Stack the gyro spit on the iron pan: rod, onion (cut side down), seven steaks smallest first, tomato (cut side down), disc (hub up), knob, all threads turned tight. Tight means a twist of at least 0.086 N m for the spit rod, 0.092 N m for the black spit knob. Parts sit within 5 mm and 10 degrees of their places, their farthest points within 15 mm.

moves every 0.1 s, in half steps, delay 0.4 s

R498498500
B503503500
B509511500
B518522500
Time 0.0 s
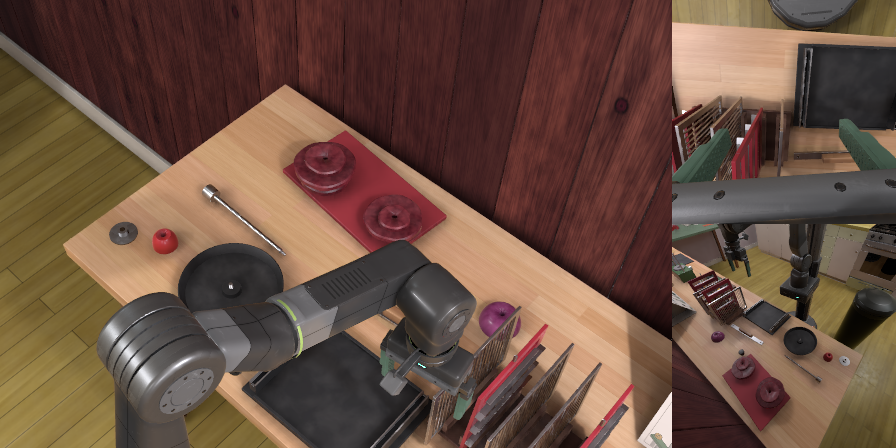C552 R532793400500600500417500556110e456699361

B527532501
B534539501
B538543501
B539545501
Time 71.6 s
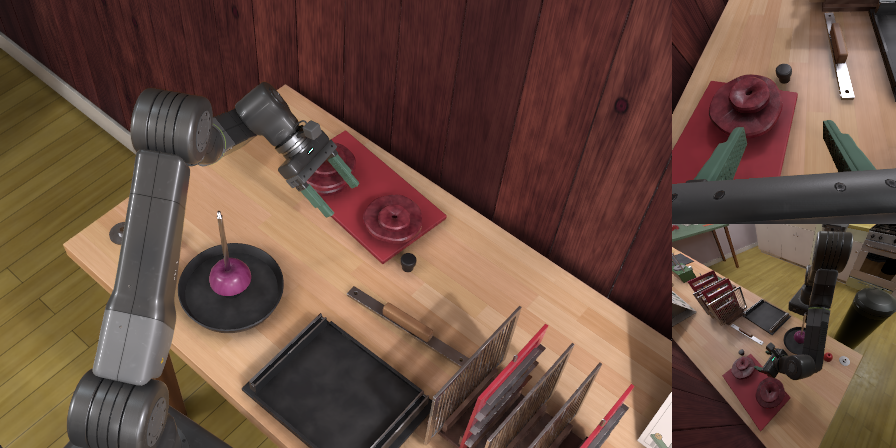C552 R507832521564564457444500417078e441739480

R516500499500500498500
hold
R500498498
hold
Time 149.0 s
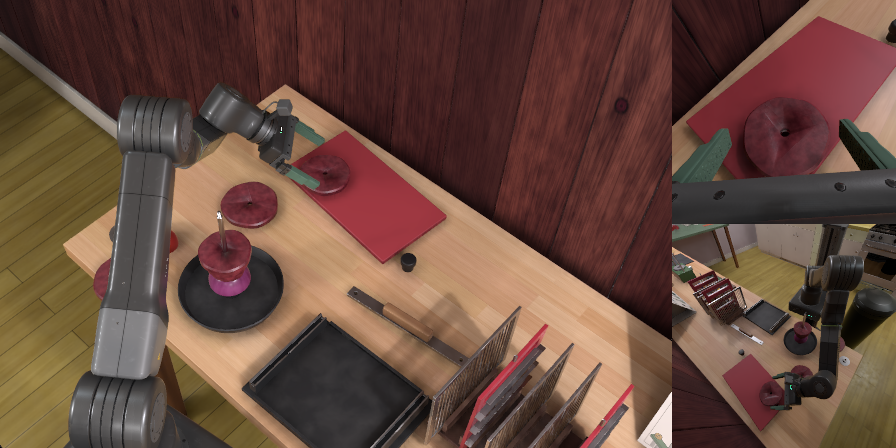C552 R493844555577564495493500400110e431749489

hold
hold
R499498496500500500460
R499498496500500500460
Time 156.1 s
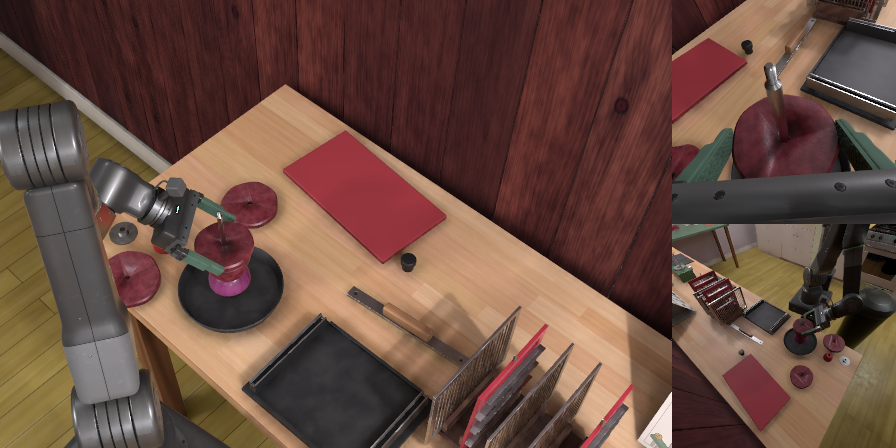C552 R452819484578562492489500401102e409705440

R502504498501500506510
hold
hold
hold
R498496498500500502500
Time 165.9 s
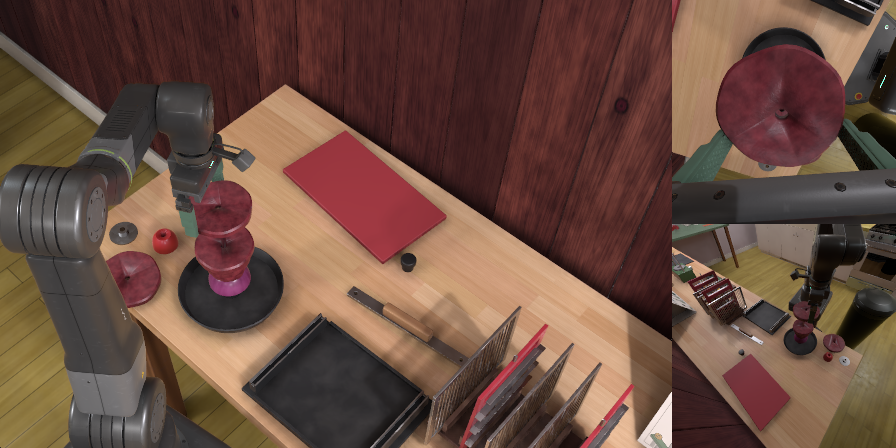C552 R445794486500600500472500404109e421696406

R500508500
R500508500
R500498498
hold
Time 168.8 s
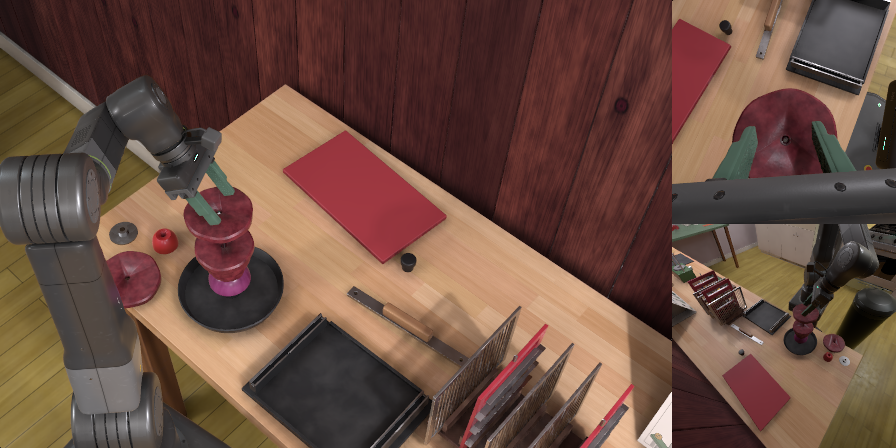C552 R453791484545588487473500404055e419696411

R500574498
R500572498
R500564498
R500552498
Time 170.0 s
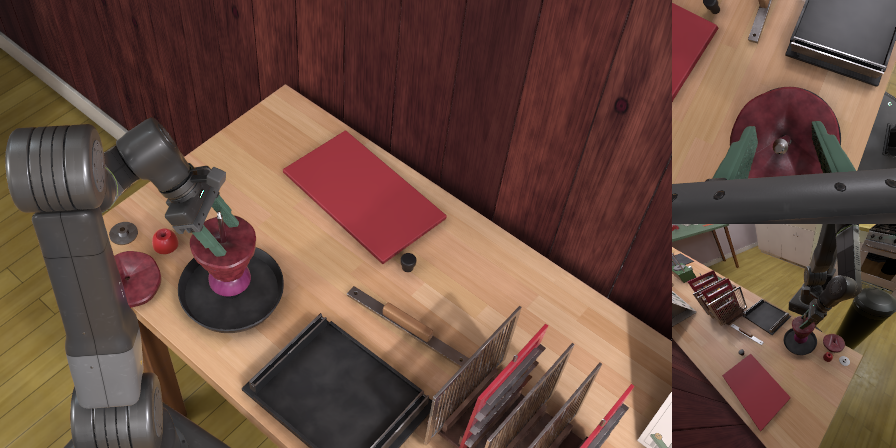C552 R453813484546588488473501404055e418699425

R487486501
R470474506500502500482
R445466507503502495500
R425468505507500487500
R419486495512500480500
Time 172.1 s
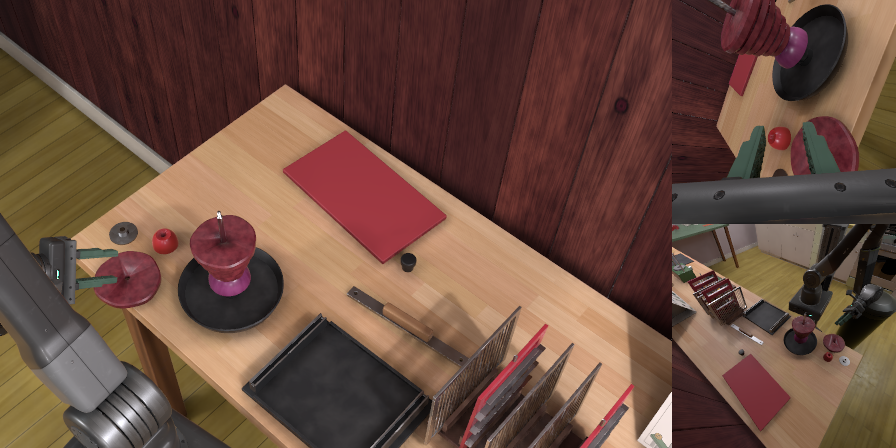C552 R401827479575547547494575434037e375711430

R477520495521492507500
R484514497513494505500
R490510500507496504500
hold
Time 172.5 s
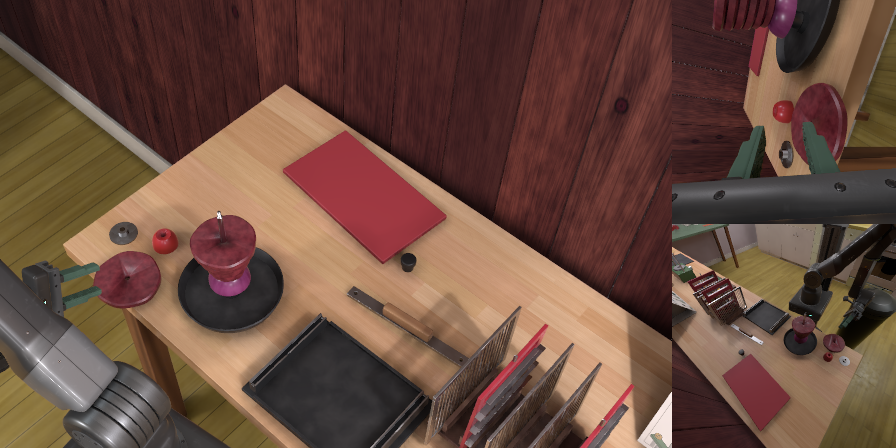C552 R392835478569535564498588453037e357723432

hold
R502500500500500500500
hold
R502502498
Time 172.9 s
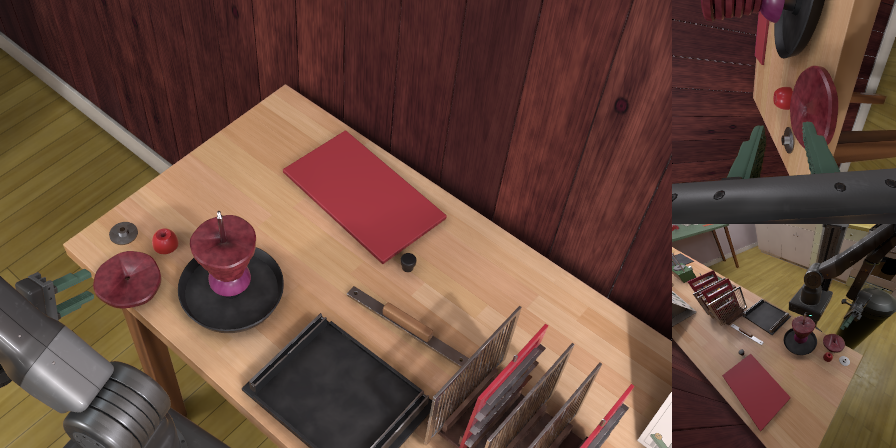C552 R388838477565531570496592462037e350729432

R502508498506500499500
R500518498513502499500
R498530498521504498500
R497540495528504496500
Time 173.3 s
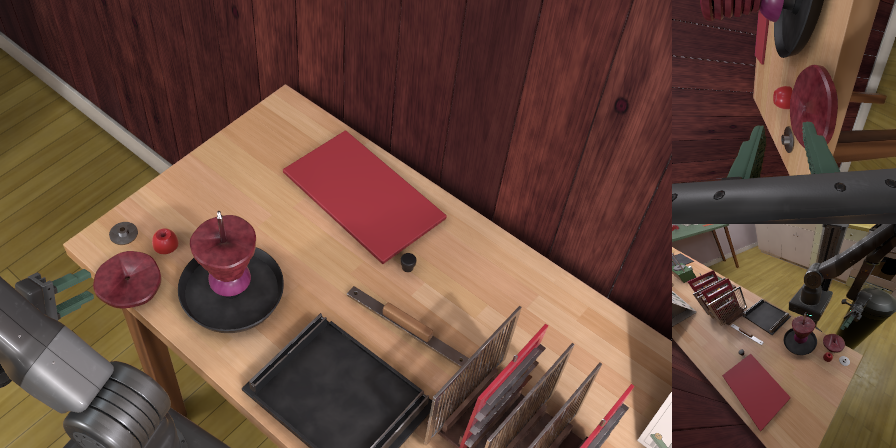C552 R388838477565531570497593462037e350729432

R497546493531502496500
R497546495531502496500
R500540498527502498500
R505532503521502498500
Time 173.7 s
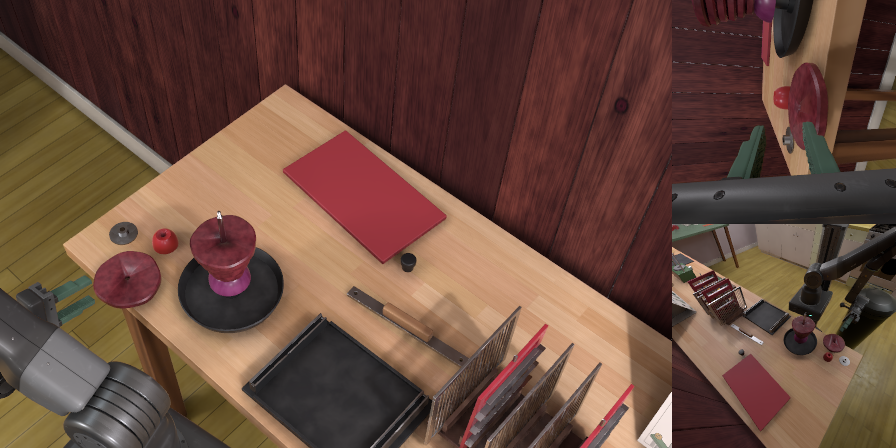C552 R387843477567521572497596474037e342738433

R516518514513500499500
R524508521506500499500
R524502523
R520500521
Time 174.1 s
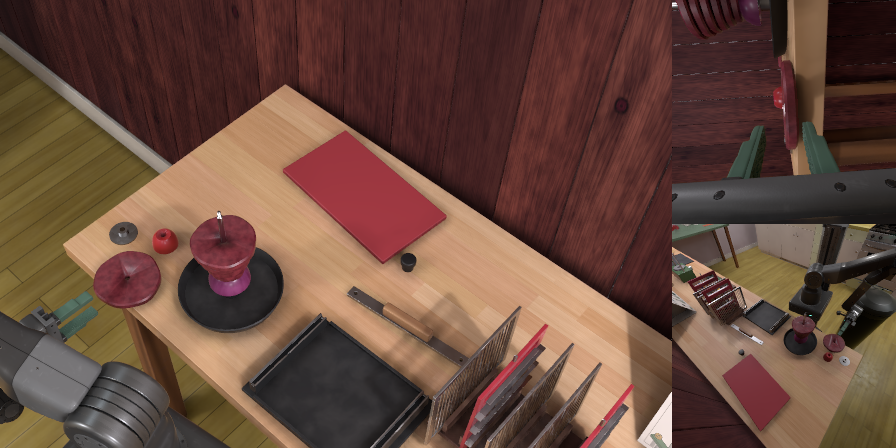C552 R387852476568503573500600496037e329760435

R517500516
R514500511
R509500506
hold
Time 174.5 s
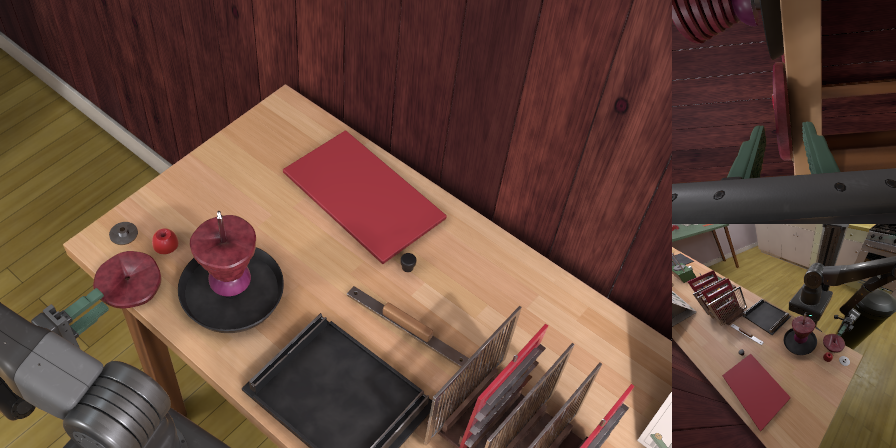C552 R391854480568499573500600500037e330767443

R502498500
R502498500500500500463
R502500500
hold
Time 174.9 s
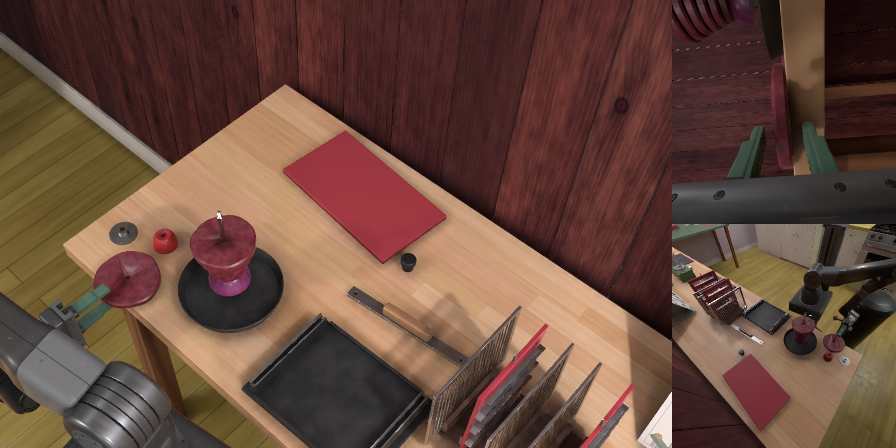C552 R393854482568499573500600500037e332767448

hold
hold
hold
hold
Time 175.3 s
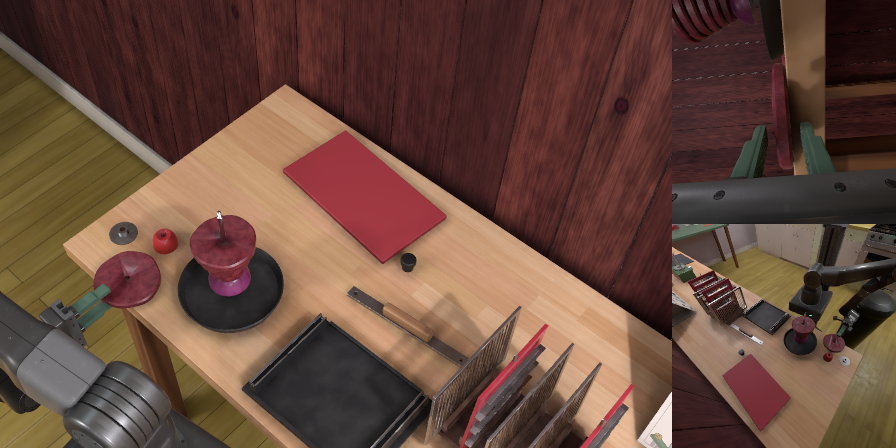C552 R393854483568499573501600500022e333767448

hold
R502482500
R502462500
R504446499500502500500
R509438498500506500500
R515428499502510500500
R521420498502516500500
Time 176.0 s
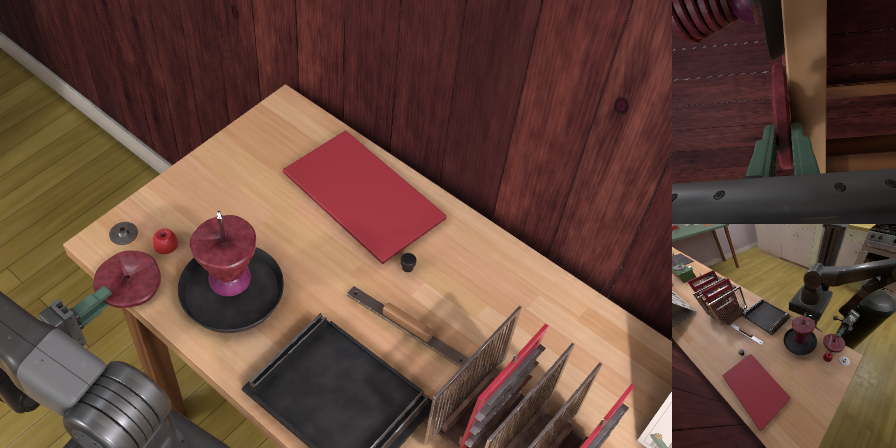C552 R393853483568500573500600500014e333765448

R527410500500520498500
R529402498500524498500
R529398498502524498500
R529398498502524498500
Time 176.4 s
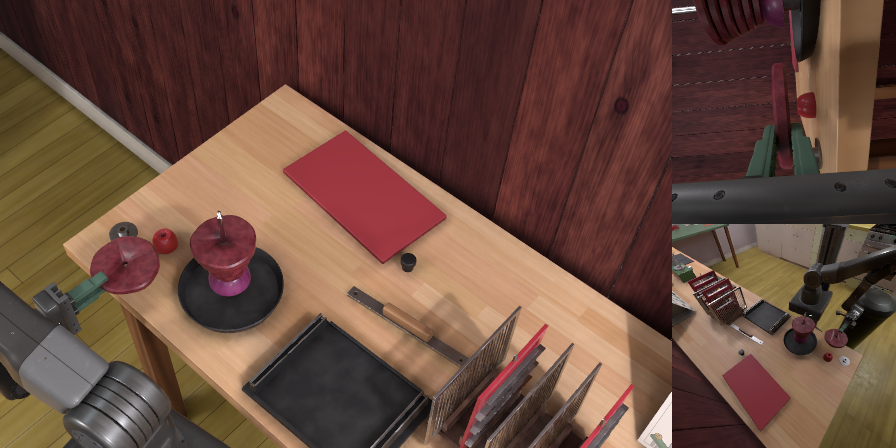C552 R394840482571500570500600500014e340750445

R529398498500524500500
R529398498500524500500
R537402498502526498500
R547410498502528498500
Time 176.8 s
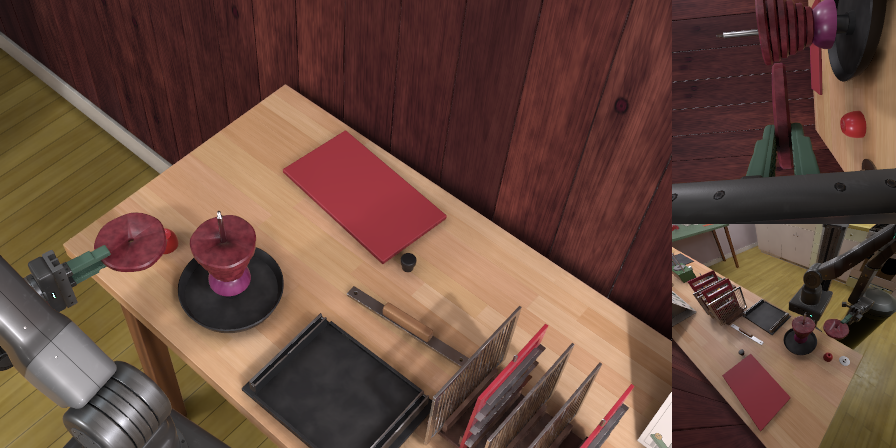C552 R400819482582500557500600500014e355728440

R567432500500528498500
R587456504500528498500
R595482506500526498500
R593502505500522498500
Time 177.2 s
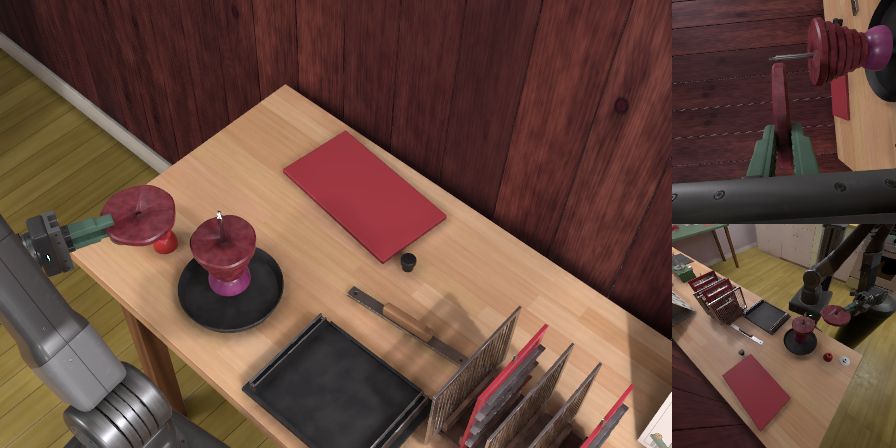C552 R407796482592501540499600500014e375712432

R577512504500518498500
R561516503500514498500
R540516502500508500500
R524514501500506500500
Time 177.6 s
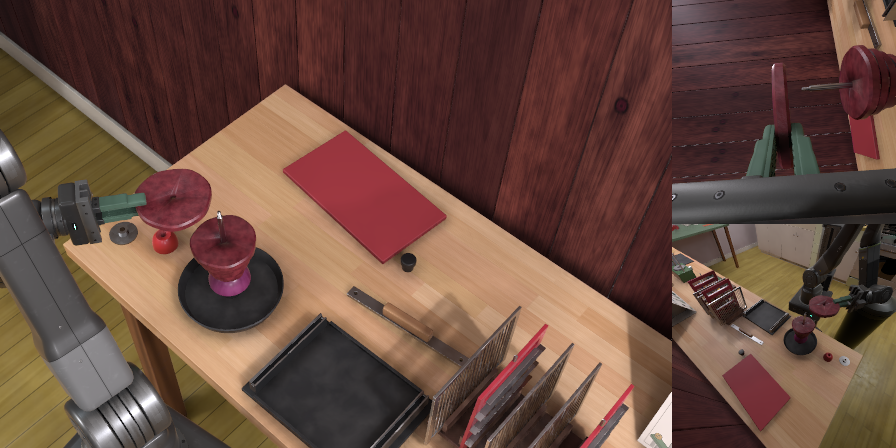C552 R425786483598501519499600500014e389707433

hold
R502502498
hold
hold
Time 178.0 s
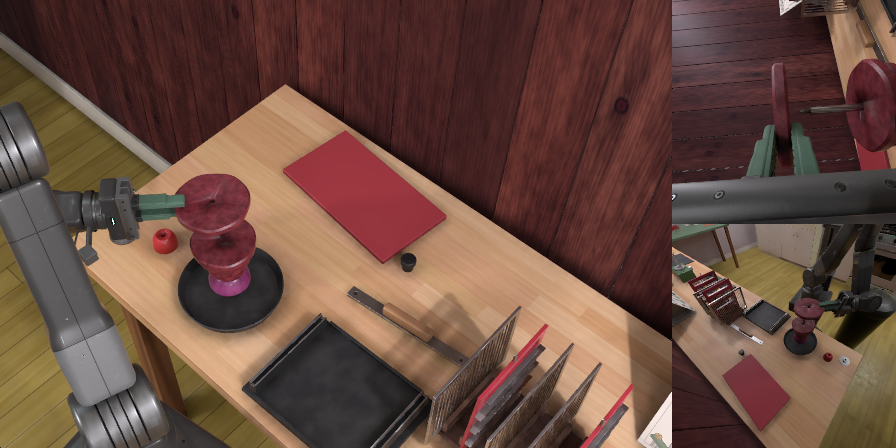C552 R438789484600500508500600500014e394708441

hold
R502502498
R504506499
R504508499
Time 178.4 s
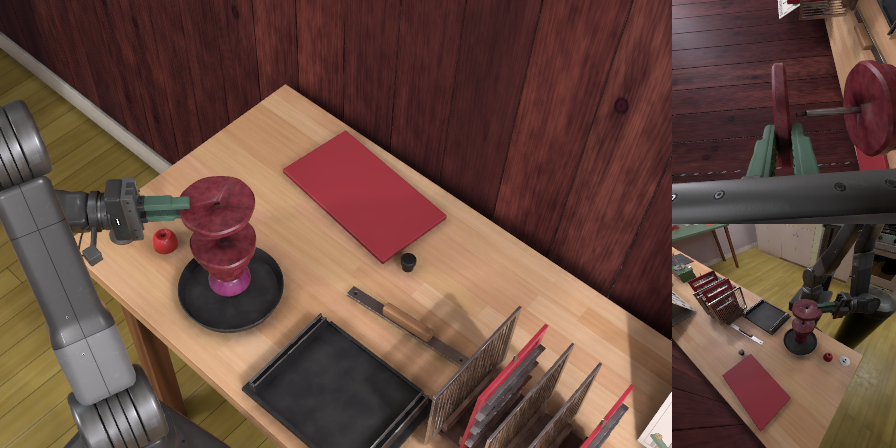C552 R439790484600500506500600500014e395709442

R502508498
R501508496
R501510496
R502508498
R502508498
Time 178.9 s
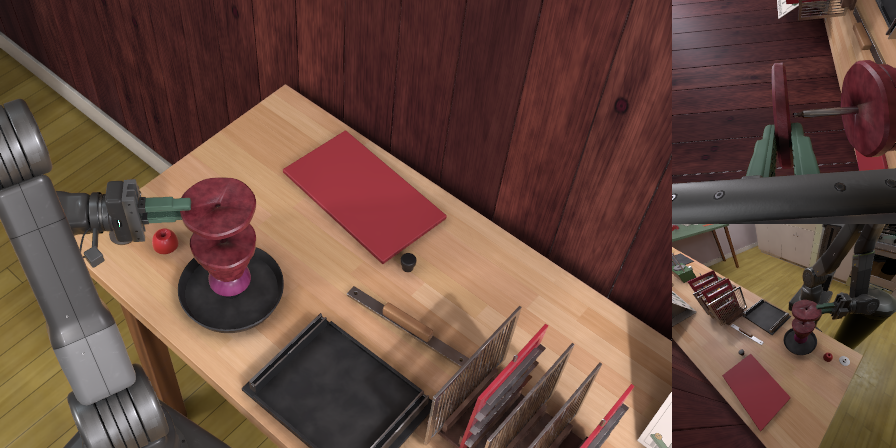C552 R440792484600500506500600500014e394710443

R502508498
R500508498
R500508498
R502508498
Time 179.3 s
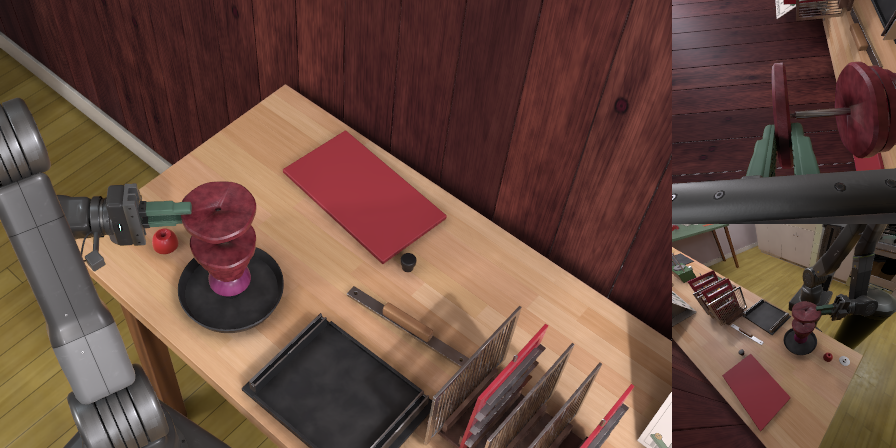C552 R440794484600500506500600500014e393711445

R502498498
hold
hold
hold
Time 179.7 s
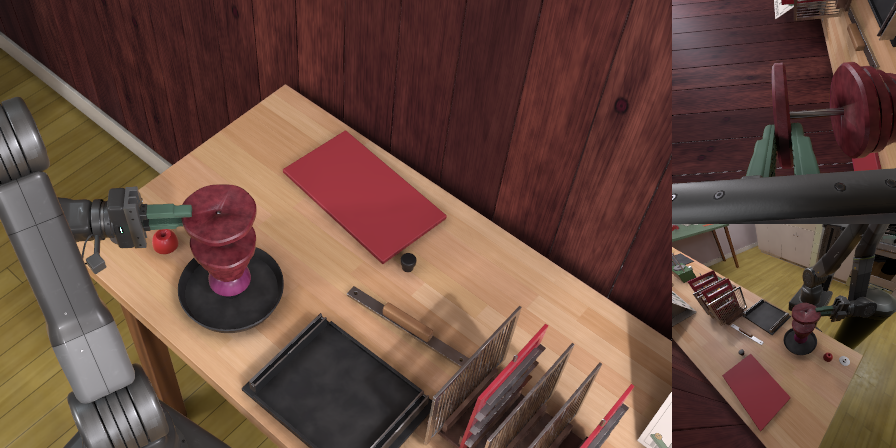C552 R440796484600500506500600500014e392712447

hold
hold
R502500498500500498523
hold
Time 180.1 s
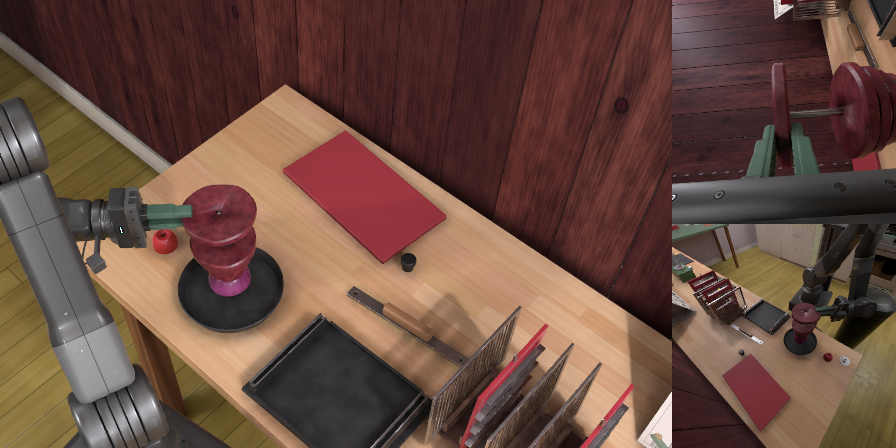C552 R440796484600500506500600500014e392712447

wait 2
R500498498
R488498498500500502500
R470498496
R468498495489500504500
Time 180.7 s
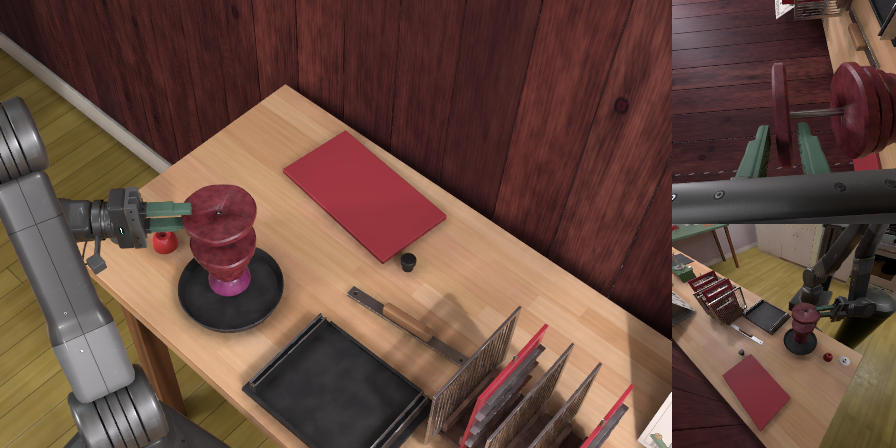C552 R440796484600500506500600500037e392712447

R480498498476500509500
R492496498469498512500
R497494497465498513500
R498494498465496513500
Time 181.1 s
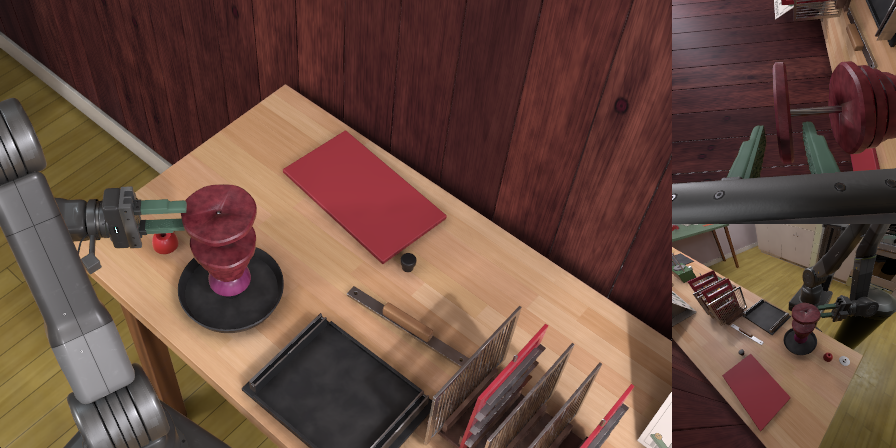C552 R436796484600500506500600500037e390712446

R500494498465496513500
R502494498465494513500
R502494500466494515500
R502494498466492513500
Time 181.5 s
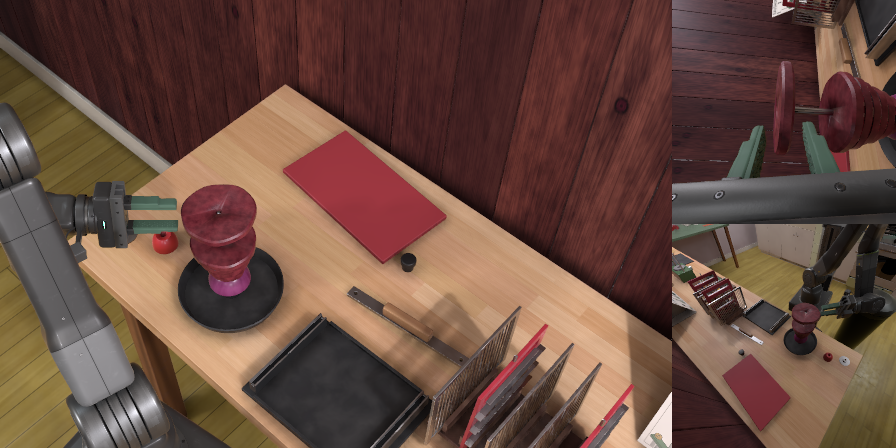C552 R433795483599510506492597477037e391709440

R502494498466490513500
R502494498466490513500
R500494498466490513500
R500494500466488513500
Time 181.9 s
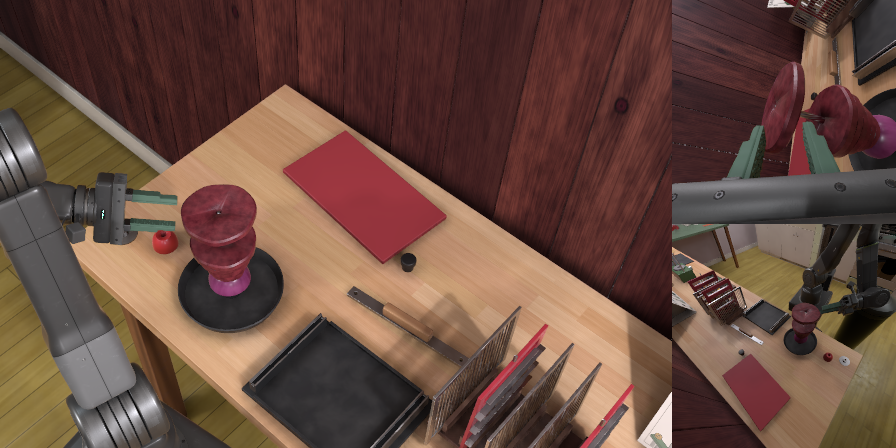C552 R433794483597522506484586451037e396705434

R502496498466488513500
R502494498466486513500
R502494498468486514500
R504494499468484514500
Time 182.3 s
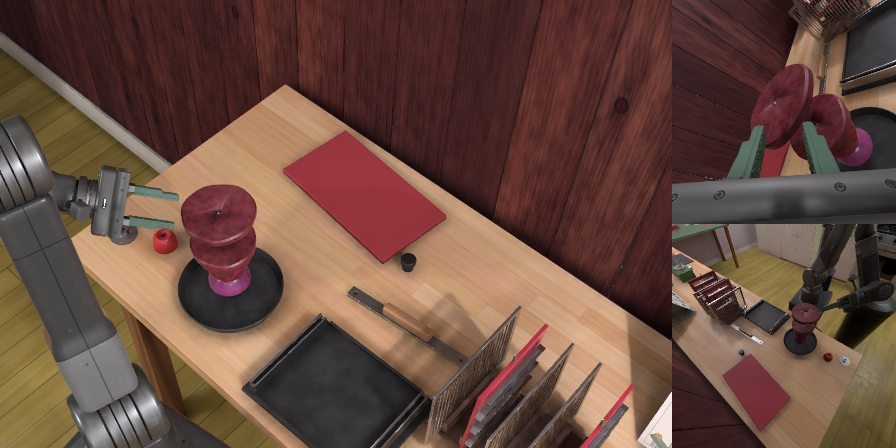C552 R433792483594533506480568430037e400702428

R506494499468484514500
R506494499469482512500
R506494499471482512518
R508494500470482514500
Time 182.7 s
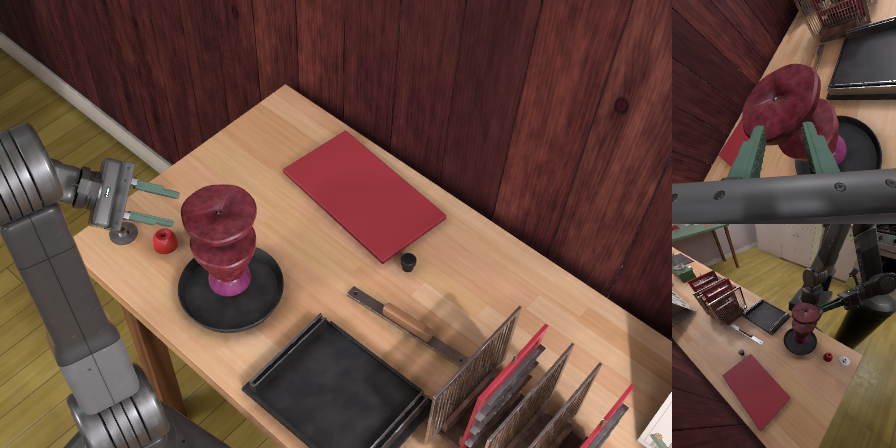C552 R433791483589544506483546413037e404700422

R514494501470480514500
R529496500475480513500
R547498502479484510500
R557500502487490505500
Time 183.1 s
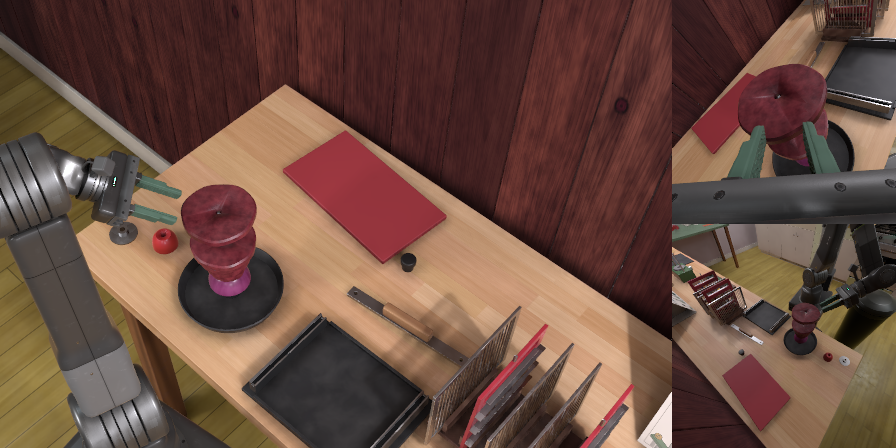C552 R434790483584554505492522403037e408698417

R563502503
R553504501500498500500
R536506502
R520512500500500500500
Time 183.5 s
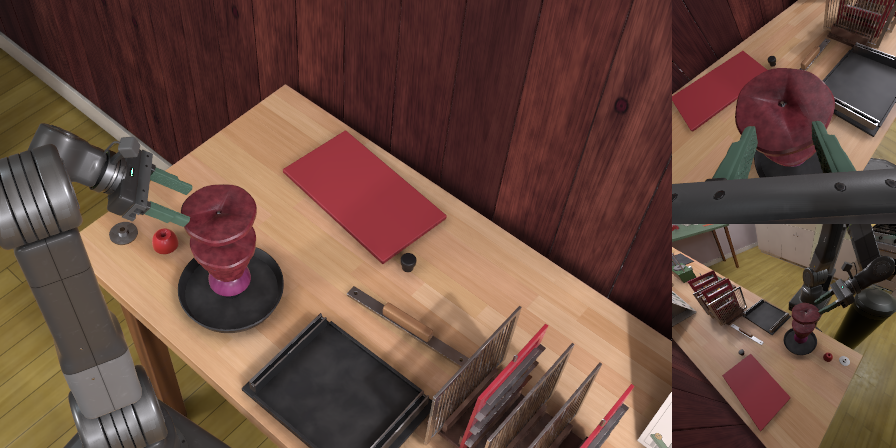C552 R440790484577563505504502400055e413696412

R508518500
R502528498
R500544498
R502562498
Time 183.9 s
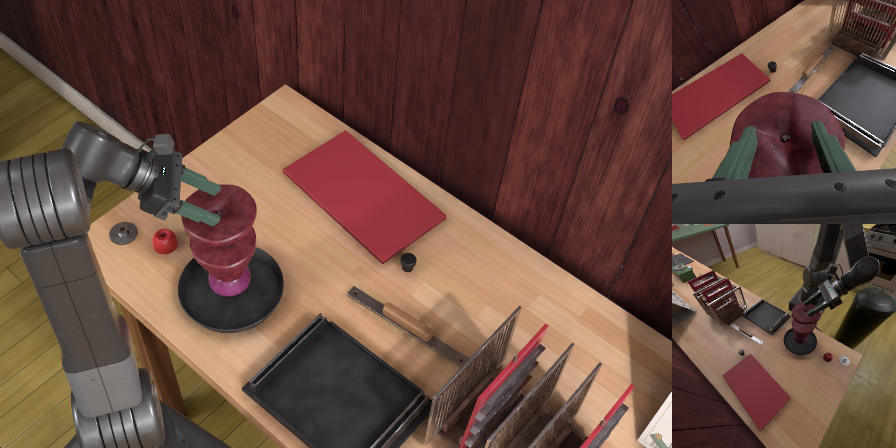C552 R451790484577564505506500400055e416696411

R506572501
R506570501
R504558499
R504548499
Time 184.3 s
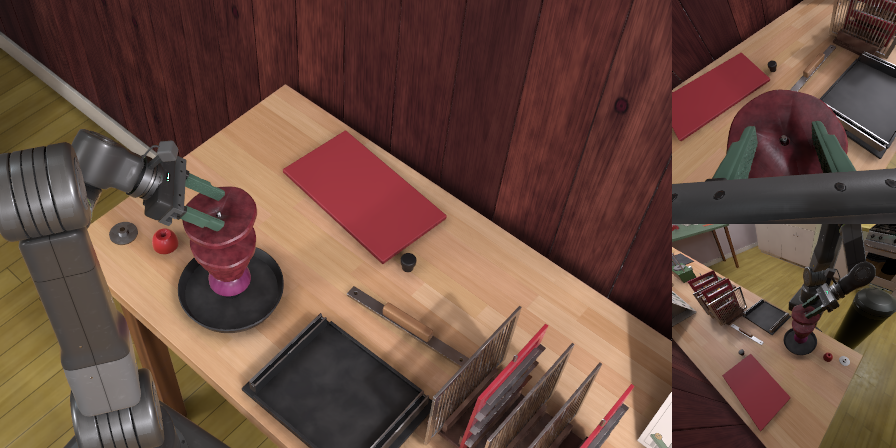C552 R452795484577563505506501400055e415697415

R506542499
R504532499
hold
R504522499
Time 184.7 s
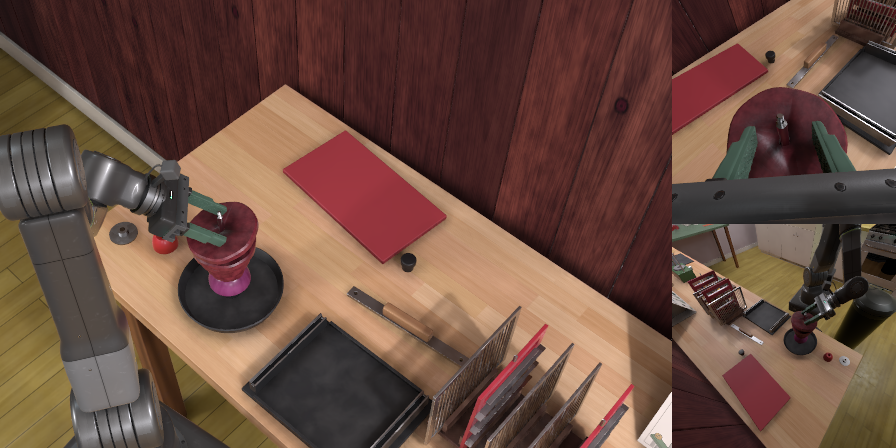C552 R452806485578563505506500400055e413699424

hold
hold
R506514501
R504504501
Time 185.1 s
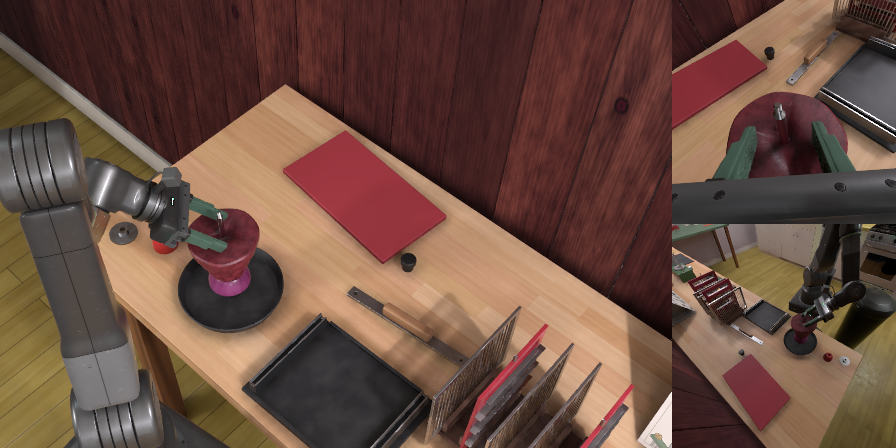C552 R452809484578562505506500400055e412700427

R494492499
R478480497499500504505
R449472501500500508500
R423472506499498514500
R413494514499496522500
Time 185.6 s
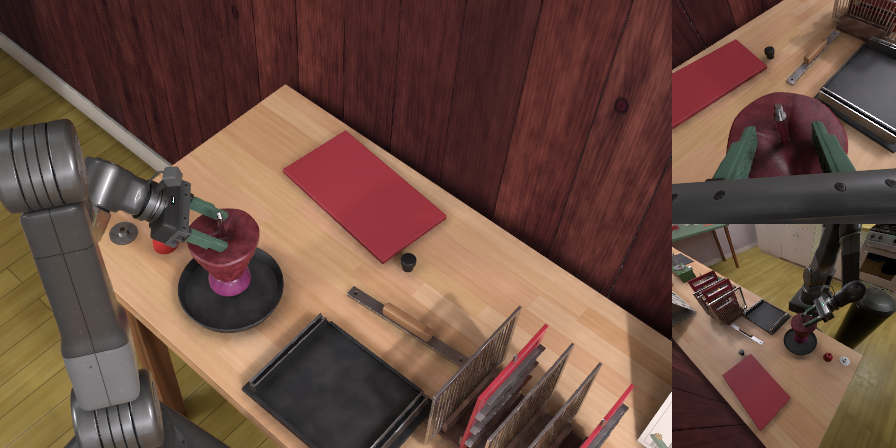C552 R452809485577563505506500400055e412700427

R415524523498494530500
R428546532496494536500
R443556539496494538500
R456560542496492538500
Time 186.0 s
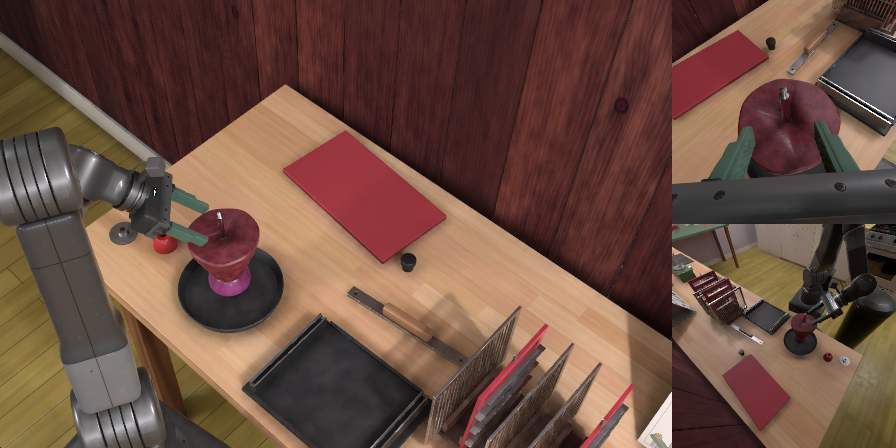C552 R442804485573568505507500400060e411698420

R466564544496492538500
R474566544494494538500
R480568547494494538500
R486568548494492536500
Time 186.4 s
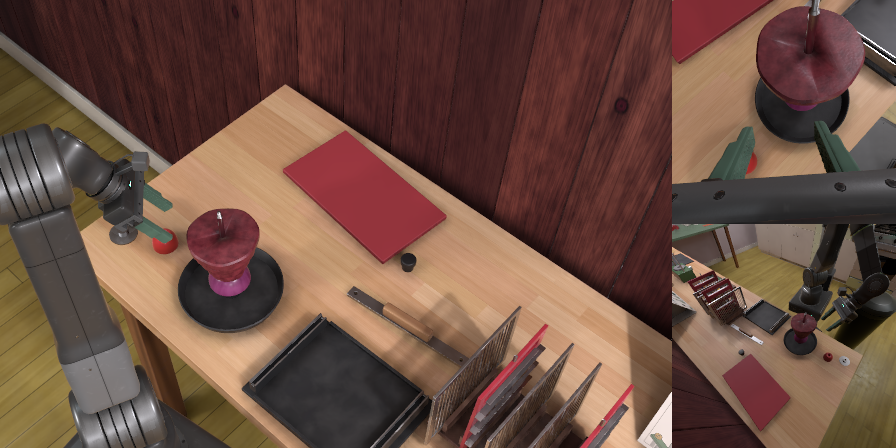C552 R425812492554584506512500401060e408700424

R490566545495492534500
R492558539496494530500
R493546531497496524500
R495532522496498518500
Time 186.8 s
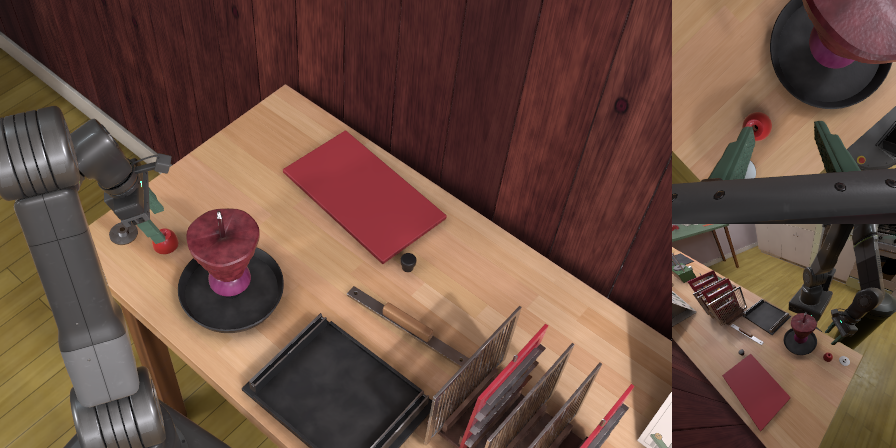C552 R419827502528596504517500401060e407704437

R499520512498498512500
R501510504
R500502500
hold
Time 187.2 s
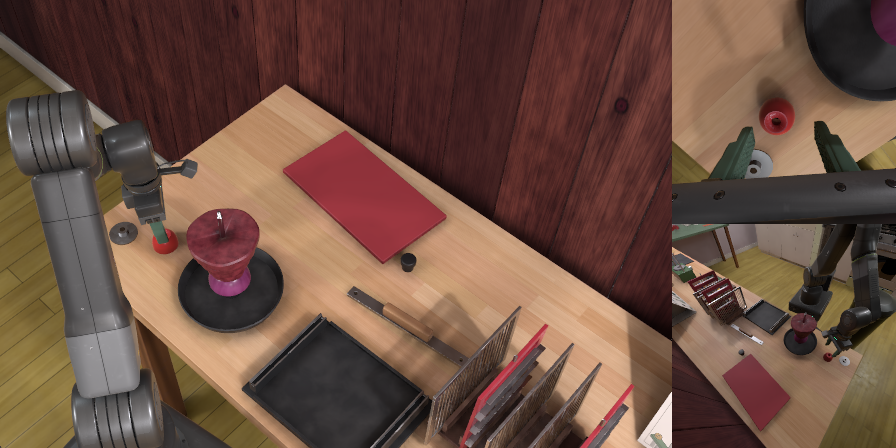C552 R416840511506600501521500402060e409711451

hold
hold
hold
hold
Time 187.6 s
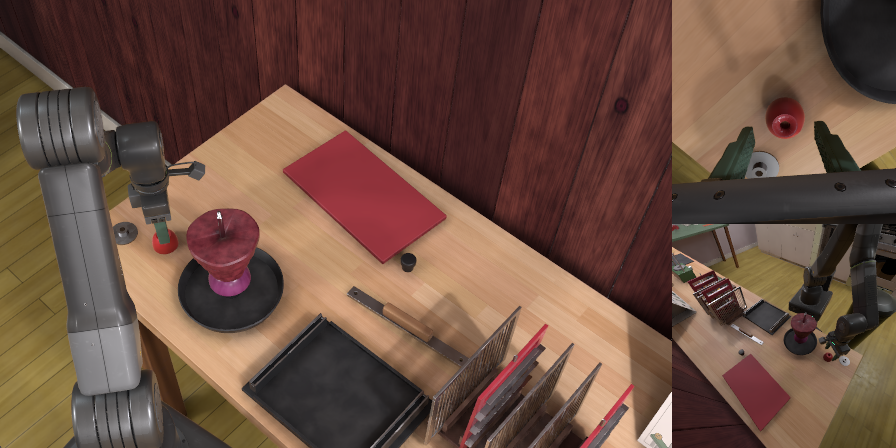C552 R416843514500600500522500403060e410713455

R503498495
R503498495500500502500
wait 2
R500516498
R500534498
R500546498
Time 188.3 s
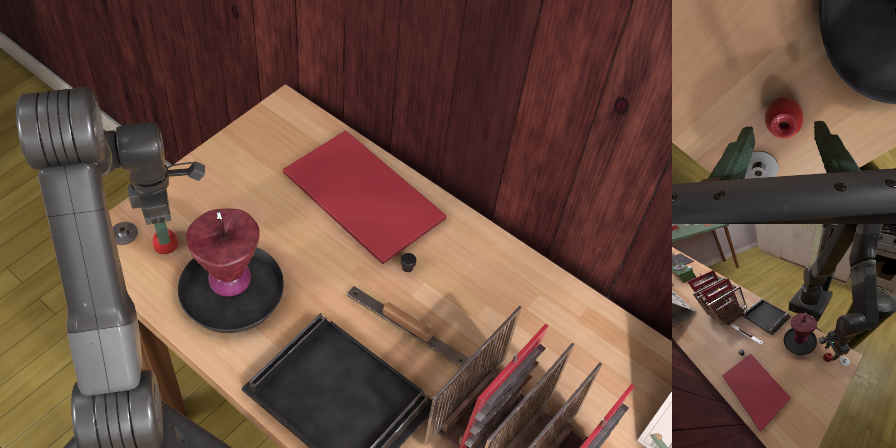C552 R416843513500600500522500403060e410713455

R501546496
R501536496
R500522498
R500510498
